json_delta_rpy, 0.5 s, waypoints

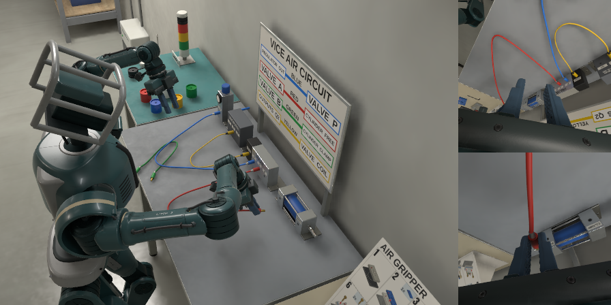R 519 -47 146, 45 -9 -89, 20 98 0, 13. L 311 340 304, 27 -32 -91, 77 64 0, 30. Base. Camera 195 -1023 1269, 18 74 -65, 98 -22 1

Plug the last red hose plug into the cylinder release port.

{"right": {"position": {"x": 91.5, "y": -63.9, "z": -66.5}, "rotation": {"roll": 0.1, "pitch": 0.2, "yaw": 21.8}, "grip": 0.00}, "left": {"position": {"x": 0.1, "y": 0.1, "z": -0.1}}, "base": {"forward": 0.1, "left": 0.0, "turn_left": 0.0}}
